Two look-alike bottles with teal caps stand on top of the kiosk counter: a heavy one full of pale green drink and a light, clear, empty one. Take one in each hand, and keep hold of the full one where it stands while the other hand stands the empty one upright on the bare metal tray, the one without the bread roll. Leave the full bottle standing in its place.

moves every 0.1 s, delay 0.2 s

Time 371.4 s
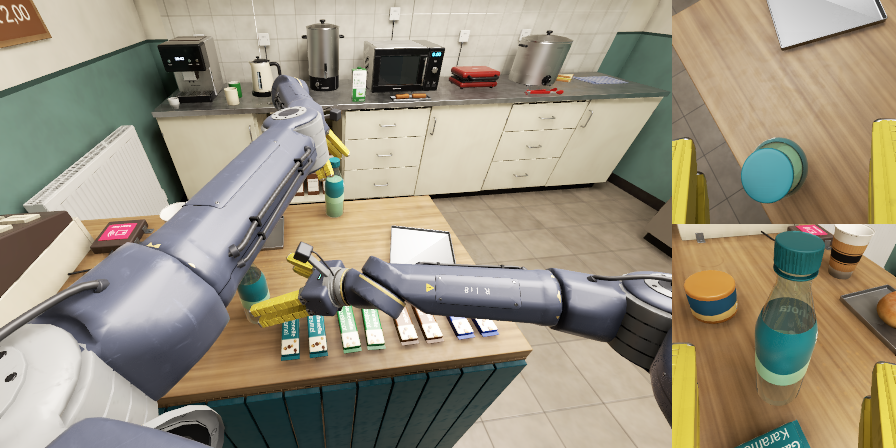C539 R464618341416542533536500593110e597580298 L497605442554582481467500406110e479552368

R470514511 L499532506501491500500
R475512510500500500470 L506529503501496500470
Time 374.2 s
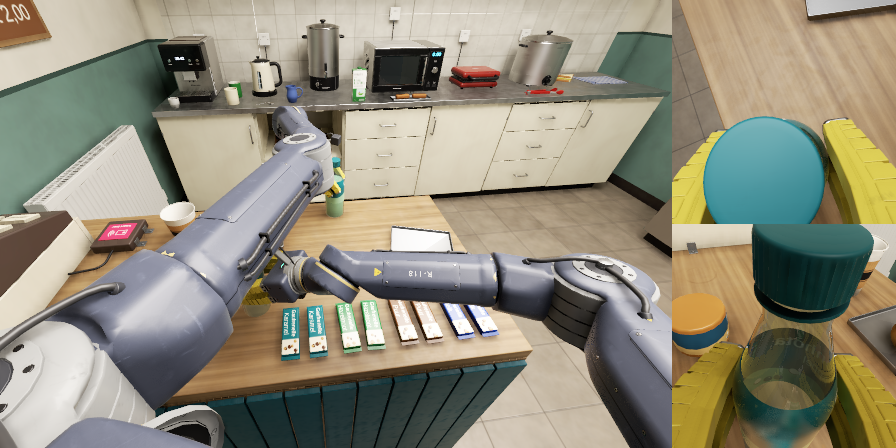C539 R448618348415543532536500593058e580579305 L497623445556582490481500402056e482563367

R523498528500507500500
R530498534500509500500
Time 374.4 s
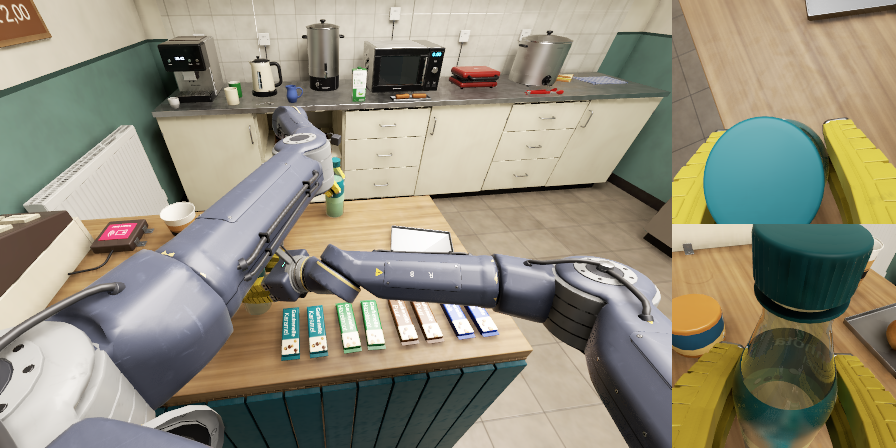C539 R449618350416542534538500592058e580580304 L497623445556582490481501402056e482563367

R537498537500511500500
R542498538500512500500
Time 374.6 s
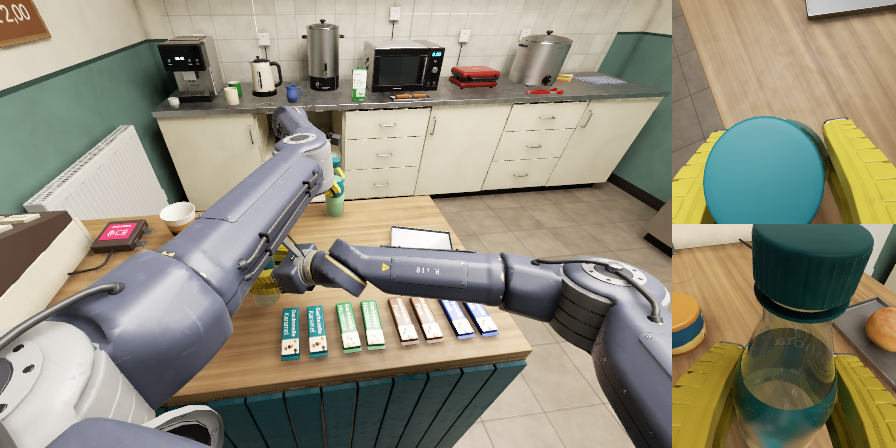C539 R454618356418542539543500590058e582579304 L497623445556582490481501402056e482563367

R545498537500512500500
R547498534500512500500
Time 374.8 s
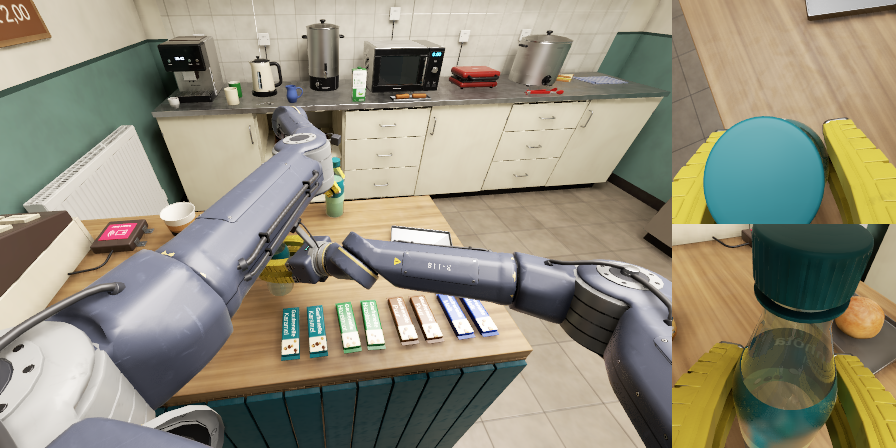C539 R462617363421542545550500587058e586580302 L497623445556582490481501402056e482563367

R548499532500513500500
R549499531501513500500
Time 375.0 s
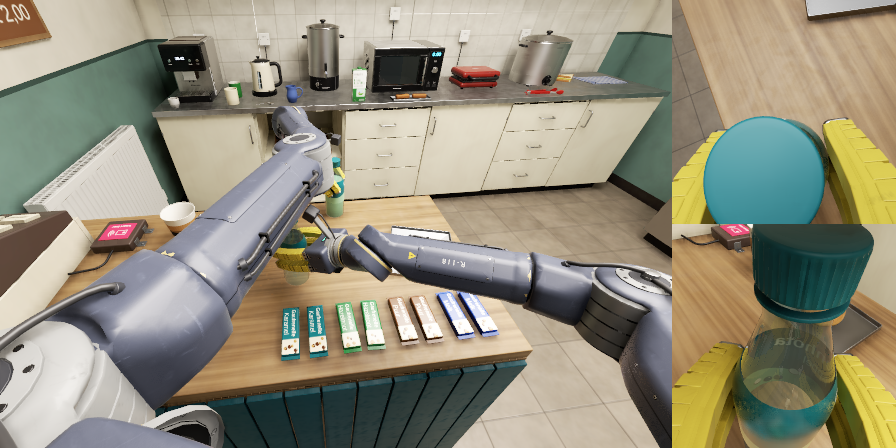C539 R469617369424542550555500583058e590580301 L497623445556582490481500402056e482563367

R550499528501512500500
R552499527500512500500
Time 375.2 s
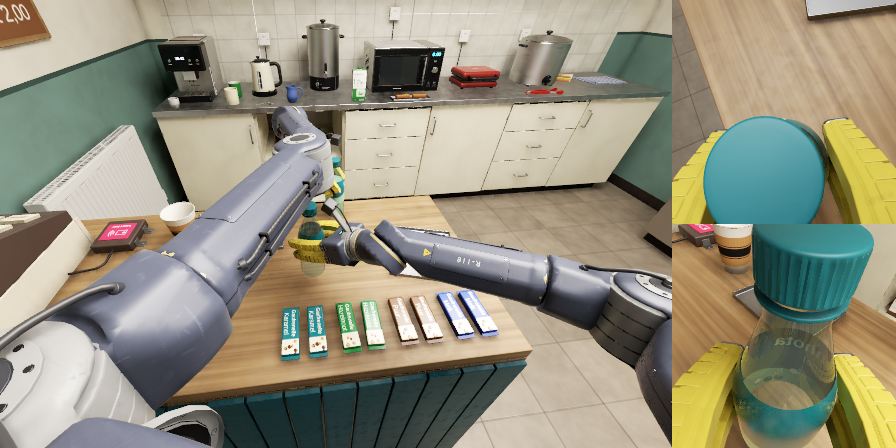C539 R482617377430542558564501577058e595580299 L497623445556582490481501402056e482563367

R553499525500512500500e520508487
R553499523500513500500
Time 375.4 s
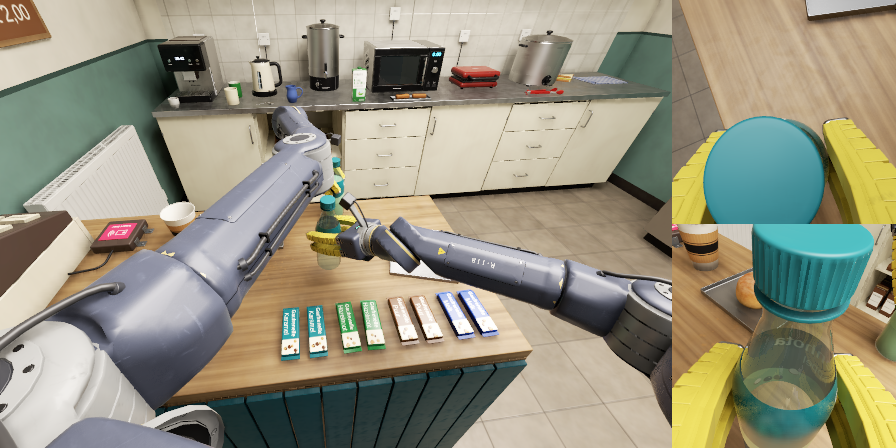C539 R489617382434542562569500573058e599582296 L497623445556582490481500402056e482563367

R554499521500513500500
R554500519500512500500
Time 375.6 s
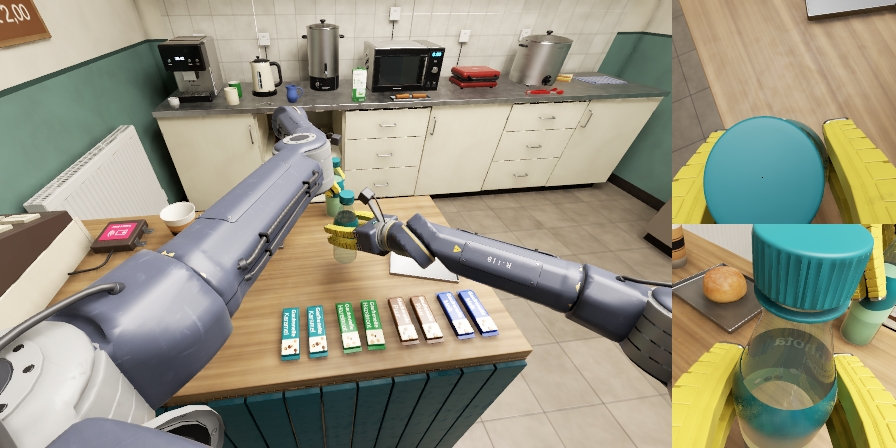C539 R503616388441542569576500565058e603583294 L497623445556582490481501402056e482563367

R555501517500512500500
R556500515501512500500
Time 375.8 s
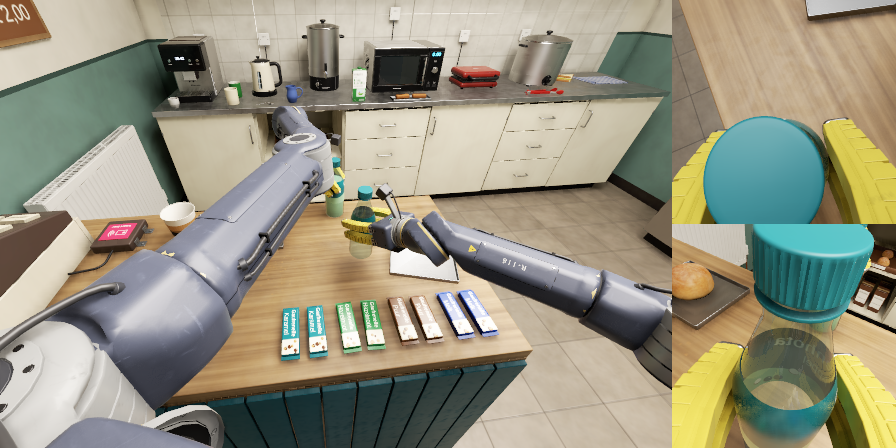C539 R514616392447542574582500558058e607584291 L497623445556582490481501402056e482563367

R556501512500512500500
R556502509500511500500
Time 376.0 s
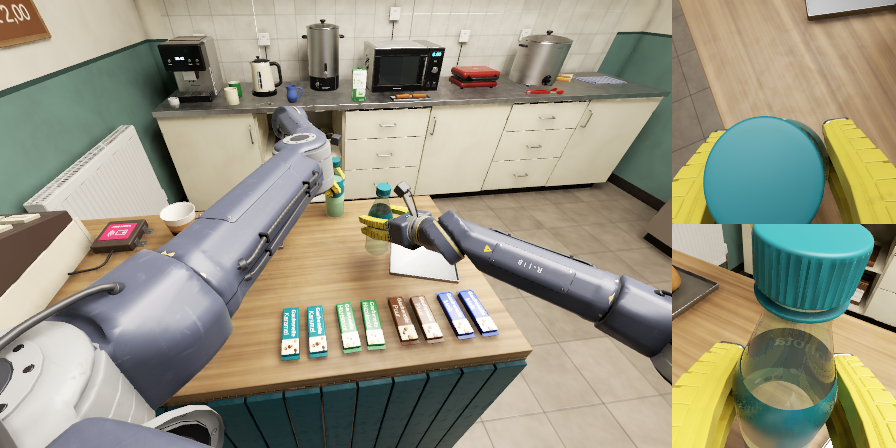C539 R526616396454542578586501551058e611585288 L497623445556582490481501402056e482563367

R551504506500507500500
R544507502
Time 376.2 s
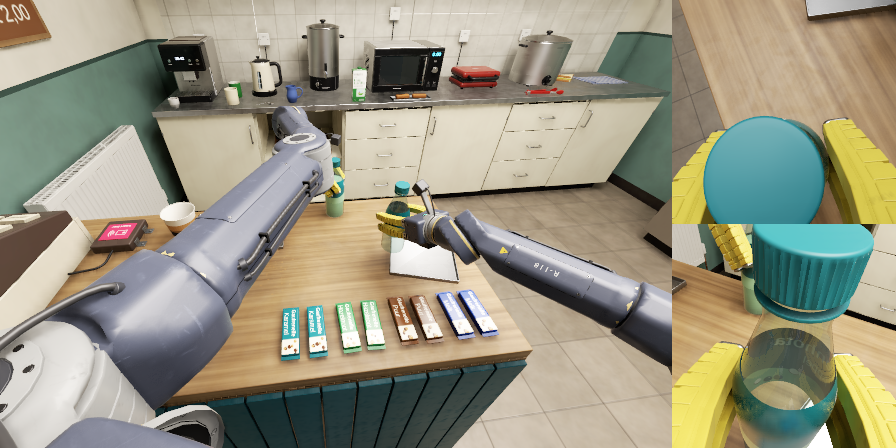C539 R537616398460542582590501544058e615586285 L497623445556582490481501402056e482563367

R533511500
R523514498
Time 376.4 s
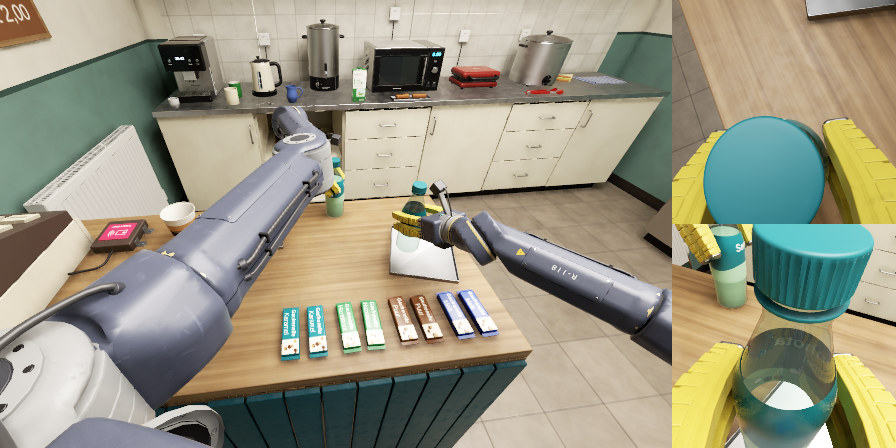C539 R548617399464542583592501540058e619586281 L497623445556582490481501402056e482563367

R512514499
R506513499
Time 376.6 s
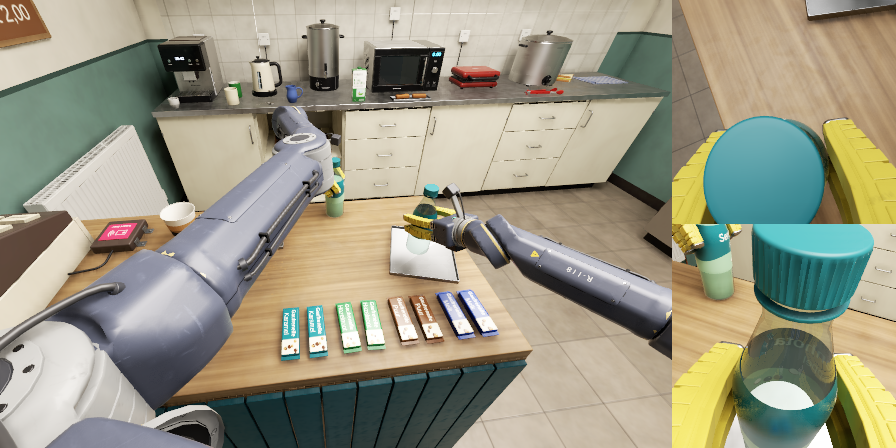C539 R554620399463542583592501540058e623585279 L497623445556582490481501402056e482563367

R500510499
R500507500
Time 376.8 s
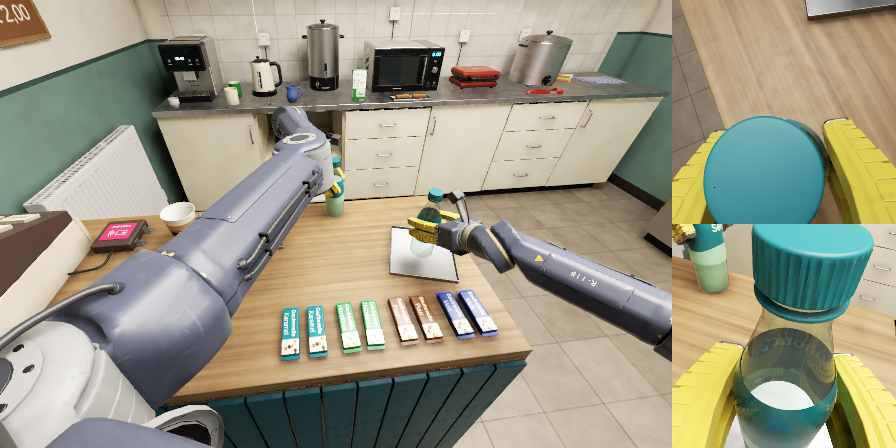C539 R556623398463542583592501540058e624586277 L497623445556582490481501402056e482563367

hold
hold
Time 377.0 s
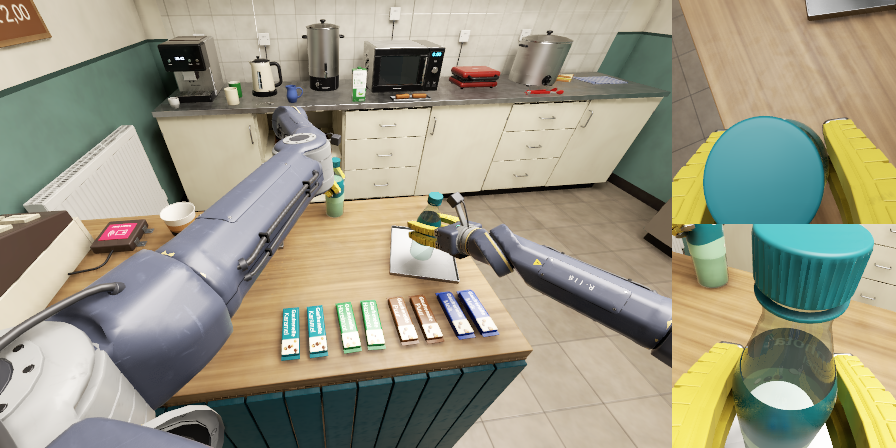C539 R556625398463542583592500540058e624588277 L497623445556582490481501402056e482563367

hold
R500501500500500499529
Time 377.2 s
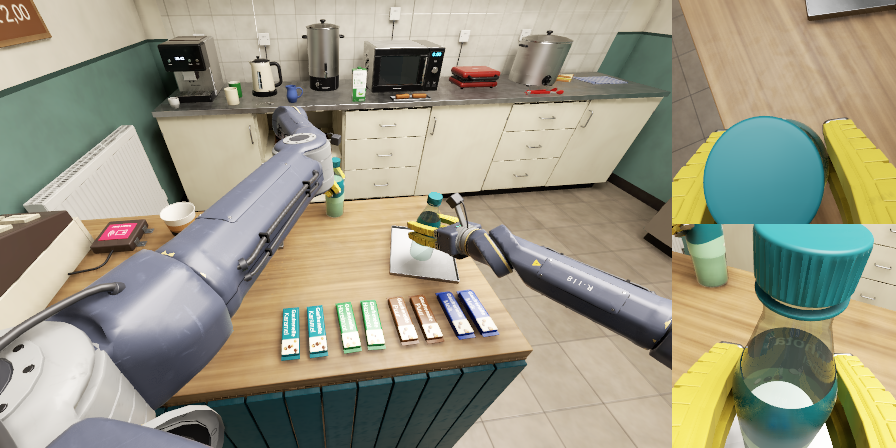C539 R556625398464542583592500540058e623588277 L497623445556582490481501402056e482563367

hold
R500501500500500500500
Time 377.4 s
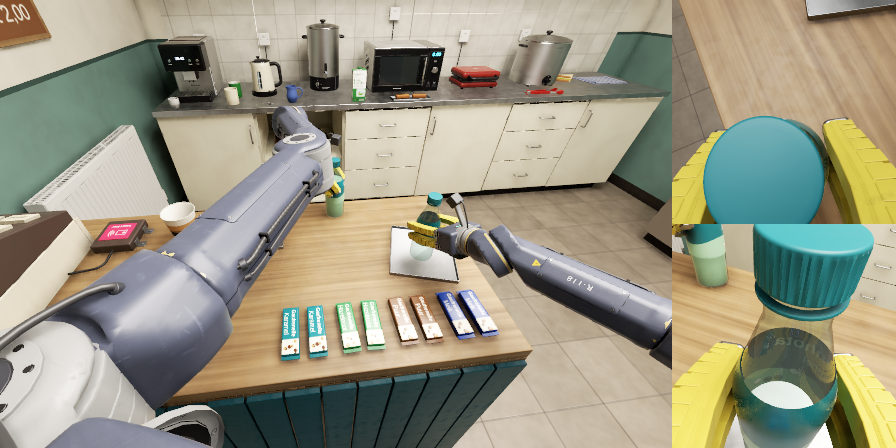C539 R556625398464542583592500540058e623588277 L497623445556582490481501402056e482563367

R500500500
hold
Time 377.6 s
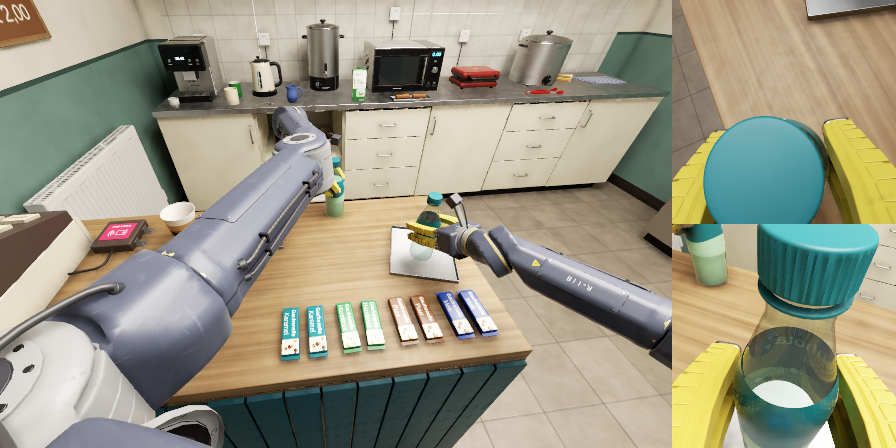C539 R556625398464542583592500540069e623588277 L497623445556582490481501402056e482563367

hold
R502498496
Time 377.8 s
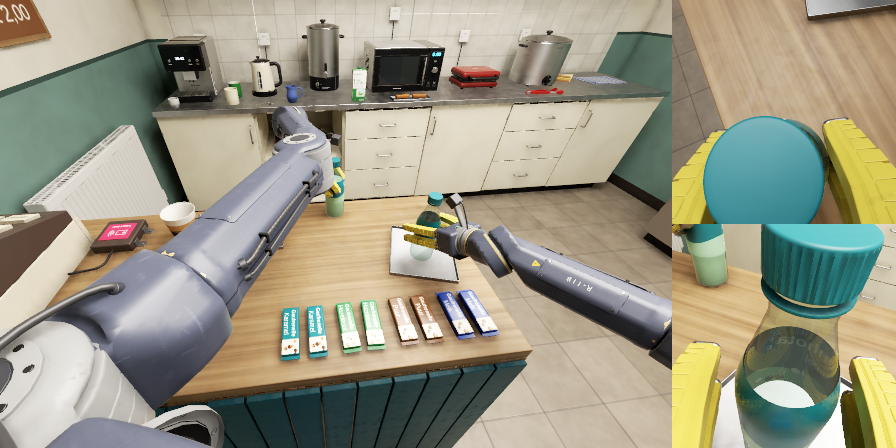C539 R556625398464542583592500540088e623588277 L497623445556582490481501402056e482563367

R505494489
R510489479
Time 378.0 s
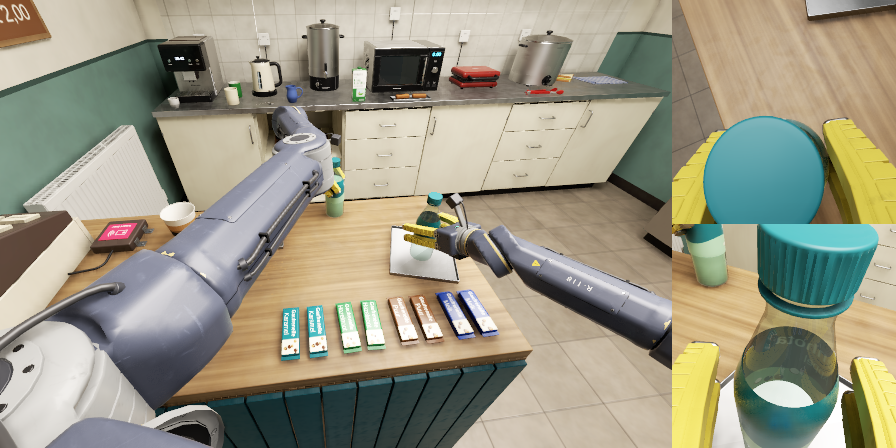C539 R556625398464542583592500540088e623588277 L497623445556582490481501402056e482563367

R514484469
R516480464
